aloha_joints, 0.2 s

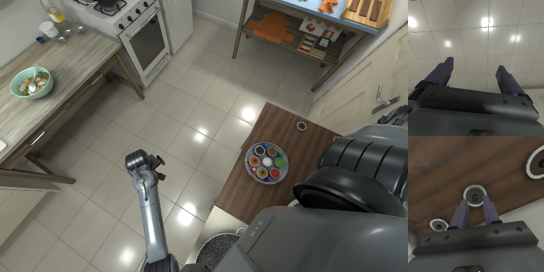R joints -44 66 -71 47 29 22 -81, -196 -701 52, 0 0 -100, -10 -100 0, 32. L joints 13 -6 -29 82 12 -96 18, 462 32 149, 0 0 -100, 0 100 0, 94. Torso joints 693. Base. Camera 199 -41 940, 25 -26 -93, -72 -69 0
[0.221, -0.101, -0.505, 1.423, 0.204, -1.667, 0.311, 1.00, -0.773, 1.153, -1.245, 0.813, 0.510, 0.379, -1.417, 0.35, 0.693, 0.000, 0.000, 0.000]

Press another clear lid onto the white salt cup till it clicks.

[0.221, -0.103, -0.506, 1.422, 0.204, -1.667, 0.311, 1.00, -0.723, 1.079, -1.242, 0.700, 0.473, 0.428, -1.433, 0.35, 0.693, 0.000, 0.000, 0.000]
